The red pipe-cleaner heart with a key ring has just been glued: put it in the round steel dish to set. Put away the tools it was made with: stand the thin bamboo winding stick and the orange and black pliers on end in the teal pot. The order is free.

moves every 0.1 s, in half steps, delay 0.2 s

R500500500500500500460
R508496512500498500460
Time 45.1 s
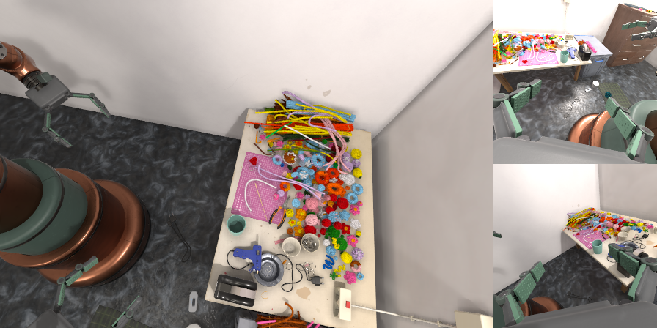C565 R429673247553540574581501442138e324593217 L382681355566554447436504424138e263604364

R523492531498496501460
R542484556496494501460
R562478579492492503460
R574472597492490503460
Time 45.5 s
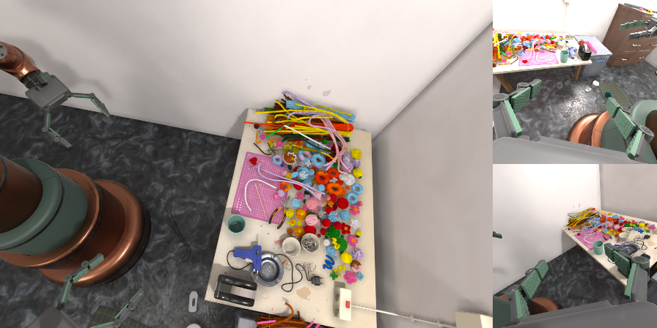C565 R431672251552541575582501443117e325594217 L382681355566554447436504424138e263604364

R583470606491488504460
R583468610491488504460
R584468612491488504465
R585468614492488503500e576532531
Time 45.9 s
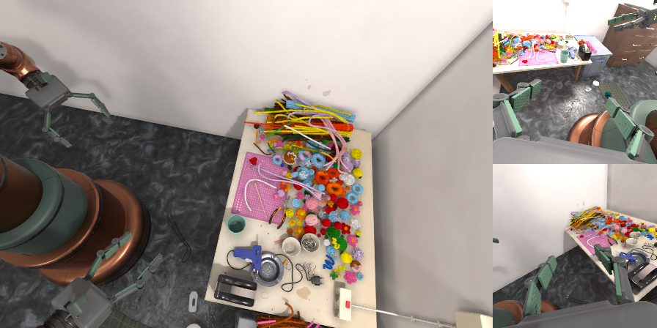C565 R444668267546546576586500448080e334597218 L382681355566554447436504424138e263604364

R585468614491488501500
R587466613489488502500
R587466613489488502500
R587468613491488504500
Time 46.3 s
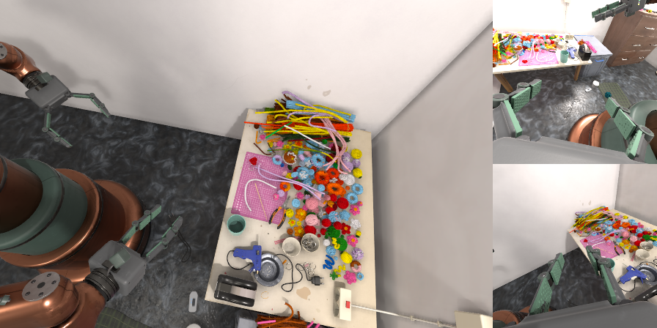C565 R458663286540550577589499455054e347602223 L382681355566554447436504424138e263604364

R586470611491488504500
R586468611491490504500
R586468611491488504500
R586466611489488502500
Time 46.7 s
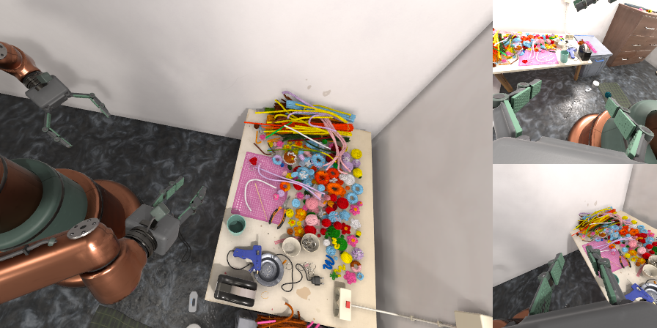C565 R472658304533555577592499461054e365606232 L382681355566554448436504424138e263604364

R586466611489488502500
R586466611489488502500
R587466613491488504500
R586466611491488504500
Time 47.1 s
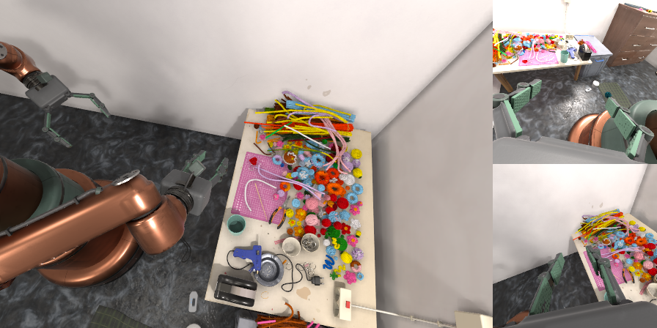C565 R486653322526559576595499468054e385605243 L382681355566554448436504424138e263604364

R586466611489488502500
R588466610489488502500
R586466611489488502500
R584466608491488504500
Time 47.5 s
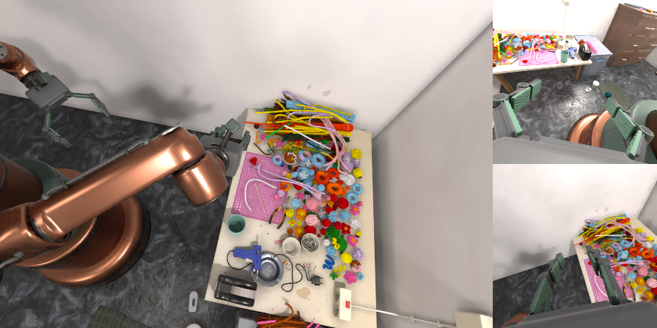C565 R501647341520564574597499475054e405598257 L382681355566554448436504424138e263604364

R579468601491490504500
R569472586491490501500
R555476569493494500500
R536484546496496501500
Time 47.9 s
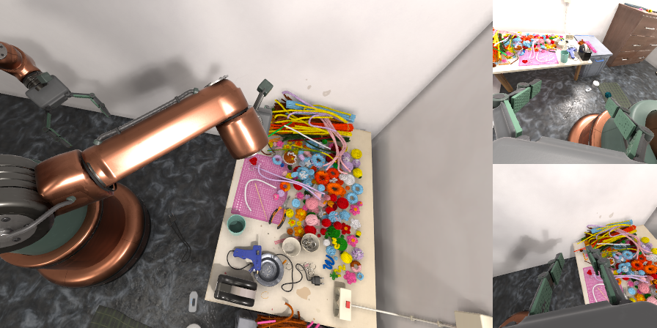C565 R514642358513568573598500482054e425583274 L382681355566554448436504424138e263604364

hold
R507496507
hold
hold
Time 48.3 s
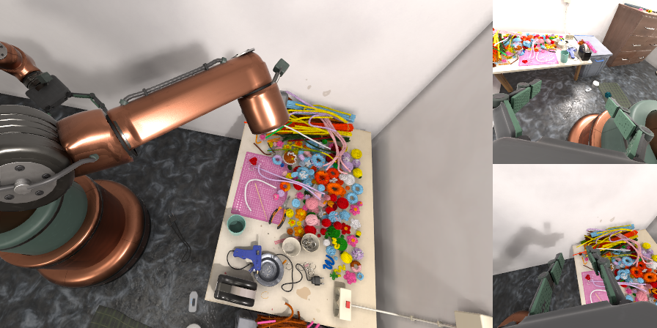C565 R519641364511569571599501484054e431575281 L382681355566554447436504424138e263604364

hold
hold
R500504500 L500504500
R500510500e500510500 L500510500e500510500
R500518500e499520503 L500518500e500518500
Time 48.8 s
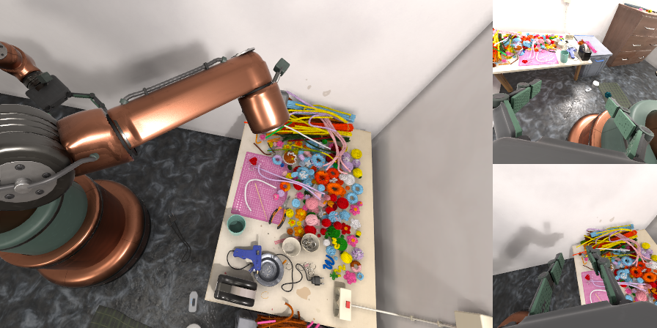C565 R519640364511569571599500484054e431575281 L382681355566554447436504424138e263604364

R498528501e498534504 L500526500e499528498
R498536501e496542505 L499534498e499536498
R500544500e496550505 L499544498e499544498
R500552500e496556505 L499552498e500550500
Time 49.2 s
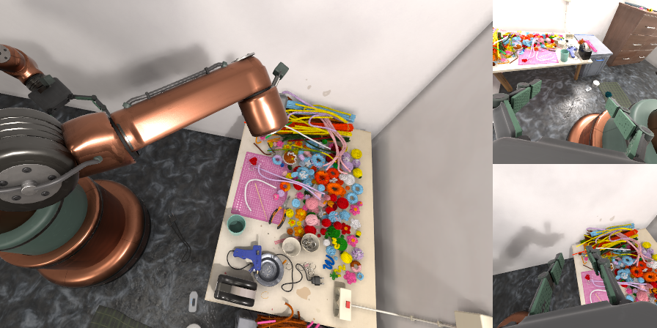C565 R519644364511569571599500484054e431579281 L382685355566554447436504424138e263607364

R500560500e499558506 L500558500e503554501
R500566500e500558507 L500566500e506556501
R500564500e500558507 L500564500e504556502
R500558500e498562504 L498560501e503554501
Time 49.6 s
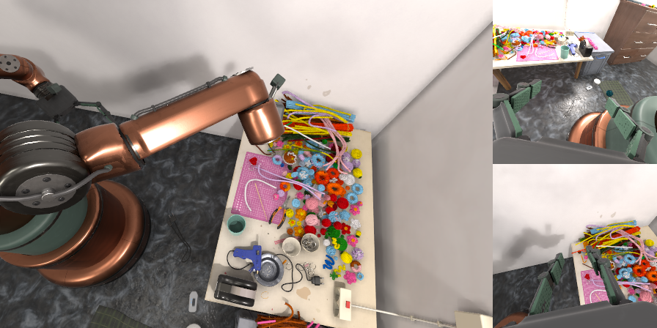C565 R519654364511569571599500484054e431588282 L382694355566554447436504424138e263616364

R499558498e498562504 L498556501e501554502
R499556498e497562502 L498556501e501552502
R500554500e497562502 L499552498e500552500
R500552500e498562501 L500552500e500552500
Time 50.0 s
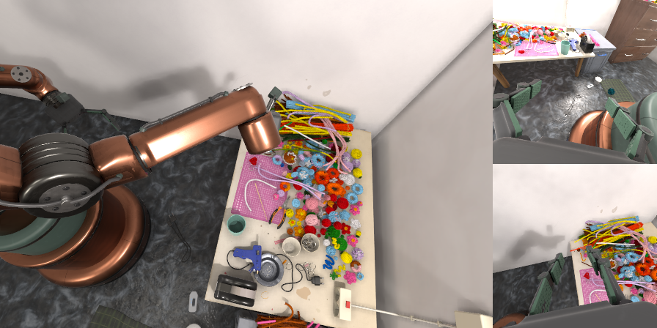C565 R519664363511569571599500484054e430598283 L381704355566554447436504424138e264625364

R500552500e498562501 L500550500e500552500
R499552498e498564501 L500552500e500552500
R500554500e498564501 L500554500e501552502
R500554500e498564501 L500554500e501552502
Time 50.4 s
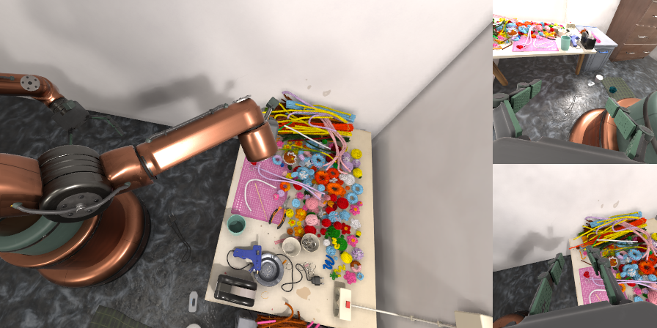C565 R519673364511569571599500484054e430608283 L381713355566554447436504424138e264633364

R498554501e498564501 L500552500e501552502
R500552500e498564501 L500550500e500550500
R500552500e498564501 L500550500e500550500
R499554498498500501500e498564501 L499552498e501550502
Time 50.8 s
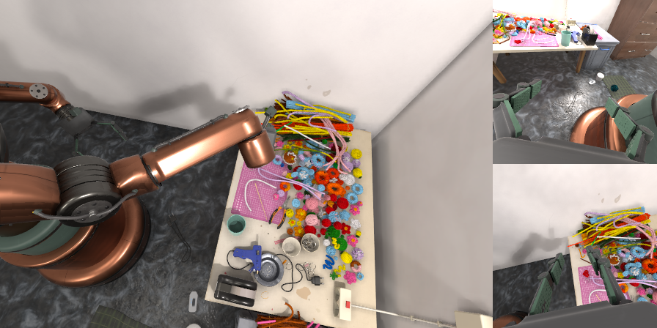C565 R519681364511569571599500484054e430619283 L381721355566554447436504424138e264642364

R499554498e498566501 L499552498e501550502
R500552500e498568501 L497554499e499552503
R500556500e498570501 L498556501e501554502
R498556501e498572501 L498556501e501554502
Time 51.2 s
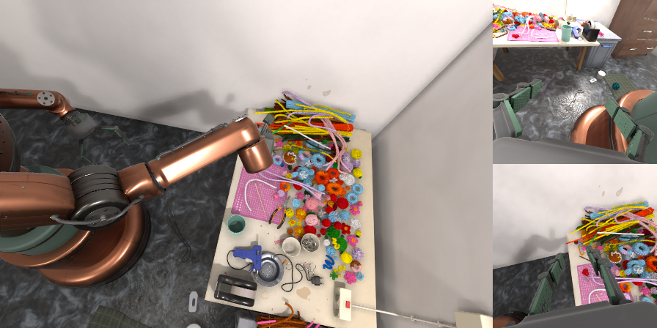C565 R519690363511570571599501484054e429629284 L381730355566554447435504424138e264650365

R498556501e496572501 L500554500498500501500e501554502
R500556500e497572502 L500556500e502554503
R500558500e497572502 L500558500e502554503
R500558500e497572502 L500558500e501552502
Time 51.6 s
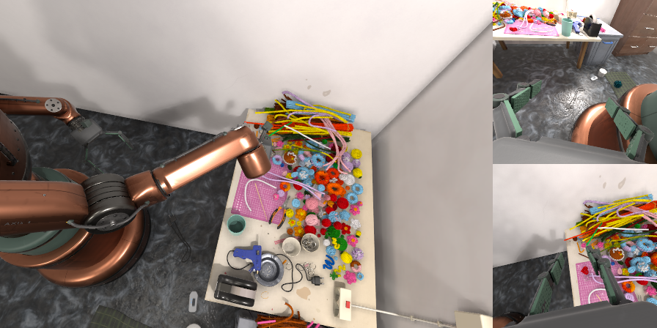C565 R519699364511570571599501484054e429641284 L381739355565554447436503424138e264659365

R498558501e497572502 L500556500e501552502
R500556500e498570501 L499556498e501552502
R500554500e498570501 L499554498e501550502
R500554500e498570501 L500554500e501550502
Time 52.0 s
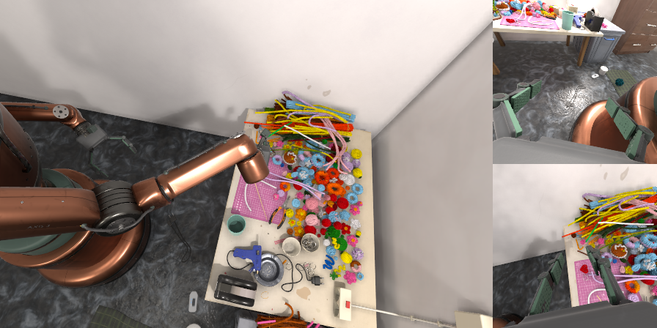C565 R518709364511570571599501484054e428653284 L381749355565554447435503424138e265667365

R500554500e497570502 L500554500e501550502
R499554498e497572502 L500554500e499550503
R499556498e498572504 L500554500e501550504
R500554500e498572504 L500554500e501550504
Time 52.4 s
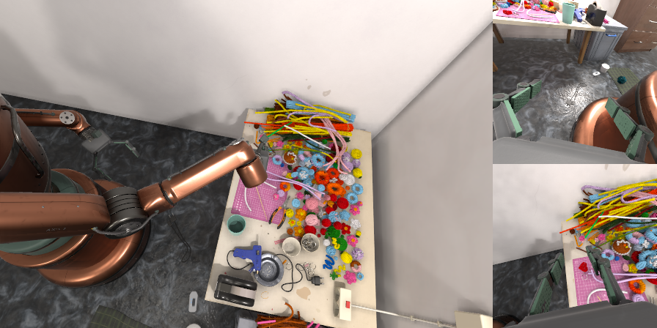C565 R518718364511570571599501484054e428664284 L381758355565554447435503424138e265676366

R500554500e498572504 L500554500e502550503
R500554500e498572504 L500556500e501550502
R500556500e498572504 L500556500e502550503
R500554500e499572506 L500554500e502548503
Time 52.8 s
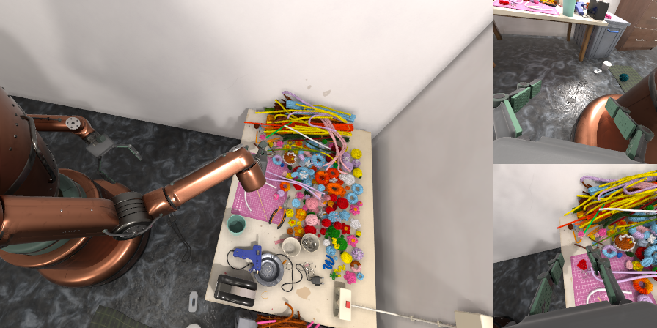C565 R519727363511570571599501484054e428676285 L381767355565554447435503424138e265684366

R501552502e497572507 L500552500e501548504
R500546500e497572507 L500548500e498548504
R501538502e497570507 L500542500e497544502
R500530500e497558507 L503534501502500499500e497536502
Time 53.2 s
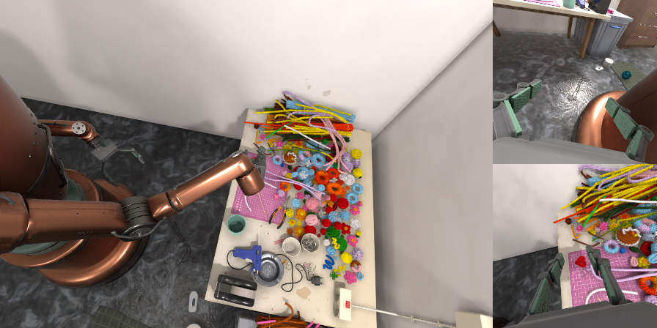C565 R519736364511570571599501484054e427688286 L381775355565554447435503424138e265692367

R500522500e497540507 L501524502e499526503
R500512500502500499500e497522507 L503514501e499514503
R501504502
hold
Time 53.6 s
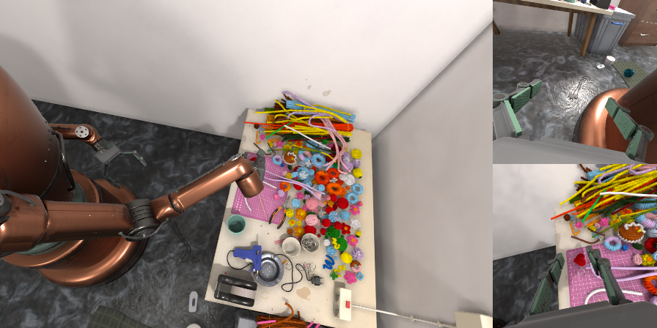C565 R519740364511570571599500484055e427696287 L382780355565554447435504424138e265697368

hold
hold
R500524507500502500500
R501546516499506498500
R501566519
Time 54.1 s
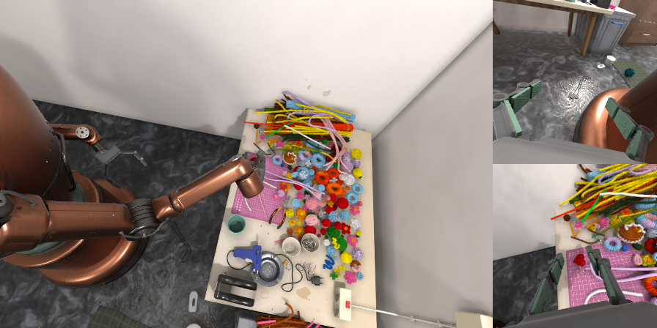C565 R519740364512569571599500484054e427696288 L382780355566554447435504424138e265697368

R499570517499506498500
R501560509
R501546504
R500528500500502500500
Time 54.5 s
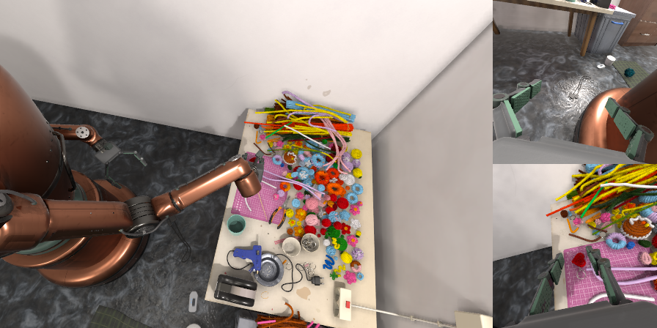C565 R519750367514569571598500481054e426696290 L382780355566554447435504424138e265697368

hold
hold
R500500500500500500466
R500500500
